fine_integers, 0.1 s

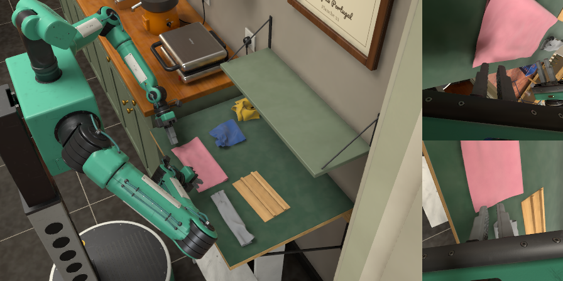R 429 -161 49, 66 14 -74, 74 0 67, 14. L 438 92 51, -1 -70 -71, 18 -70 69, 14. Base. Camera 25 -1251 1504, 28 63 -72, 89 -45 -5
42888,-16071,4949,17912,18842,8383,1387,43814,9218,5098,23543,2108,-958,1389,0,0,0

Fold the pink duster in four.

42132,-16222,5774,17915,18833,8381,1387,43820,9954,5909,23539,2114,-963,1389,3,0,0
